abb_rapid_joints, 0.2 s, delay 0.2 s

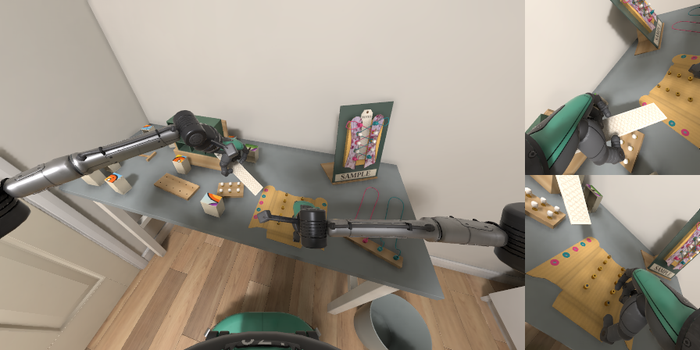R joints 65 47 -96 127 20 -87 100, 389 -107 29, 0 -1 -100, 98 -21 1, 32, tips 16 14 108, 16 79 109, 6 43 74, -10 40 66, -22 39 59. L joints 76 46 -78 103 63 -57 24, 535 86 138, 0 0 -100, -81 58 0, 23, tips 17 -21 107, 16 -72 108, 6 -45 63, -10 -43 55, -22 -42 50. Torso joints 283. Base. Head 0 41. Camera 121 0 538, 69 0 -72, 0 -100 0
T_ROB_R: MoveAbsJ [65.5,47.1,-96.5,127.2,19.6,-86.5,100.3], vmax, fine, tool0;
T_ROB_R: g_MoveTo 31.9;
T_ROB_R: Set_thumb [15.5,14.4,108.4];
T_ROB_R: Set_index [15.5,79.1,109.0];
T_ROB_R: Set_middle [6.4,43.4,74.0];
T_ROB_R: Set_ring [-10.0,40.0,65.9];
T_ROB_R: Set_little [-21.8,39.0,59.3];
T_ROB_L: MoveAbsJ [75.5,46.1,-77.9,102.8,62.5,-56.5,23.5], vmax, fine, tool0;
T_ROB_L: g_MoveTo 22.9;
T_ROB_L: Set_thumb [16.6,-20.6,106.7];
T_ROB_L: Set_index [16.5,-72.5,108.0];
T_ROB_L: Set_middle [6.1,-44.6,63.2];
T_ROB_L: Set_ring [-10.1,-43.3,55.4];
T_ROB_L: Set_little [-22.2,-41.9,50.4];
Set_torso [282.9];
Set_base [0.0,0.0,0.0];
Set_head [0.0,41.3];

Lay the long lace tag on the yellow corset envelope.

T_ROB_R: MoveAbsJ [64.3,58.3,-102.9,140.9,7.3,-87.6,102.6], vmax, fine, tool0;
T_ROB_R: Set_thumb [15.1,14.8,108.5];
T_ROB_R: Set_index [15.1,79.3,108.7];
T_ROB_R: Set_middle [6.5,43.4,74.2];
T_ROB_R: Set_ring [-10.0,40.0,66.0];
T_ROB_R: Set_little [-21.6,39.0,59.3];
T_ROB_L: MoveAbsJ [75.8,35.9,-79.1,94.1,81.2,-54.0,-10.8], vmax, fine, tool0;
T_ROB_L: g_MoveTo 7.8;
T_ROB_L: Set_thumb [16.4,-27.6,104.6];
T_ROB_L: Set_index [17.3,-64.6,105.0];
T_ROB_L: Set_middle [6.1,-44.6,63.1];
T_ROB_L: Set_ring [-10.2,-43.5,55.3];
T_ROB_L: Set_little [-21.6,-41.4,50.7];
